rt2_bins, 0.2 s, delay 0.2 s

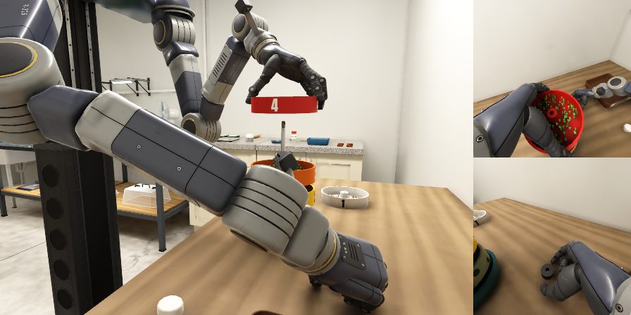R 594 -143 14, -18 56 -81, 95 31 0, 30, tips 16 15 124, 15 78 125, 6 43 74, -10 40 66, -21 39 59. L 469 5 286, -1 -47 -88, -100 2 0, 96, tips 16 23 117, 22 -117 118, 4 -116 120, -12 -113 118, -28 -105 102. Base. Camera 605 -563 268, -38 91 -16, 92 38 -1

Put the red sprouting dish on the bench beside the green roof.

0 128 128 128 128 128 128 170 128 129 128 128 128 128 128 128 128 128 128 128 128 128 128 126 163 128 128 128 100 0 128 128 128 128 128 128 128 128 128 128 128 128 128 128 128 128 128 128
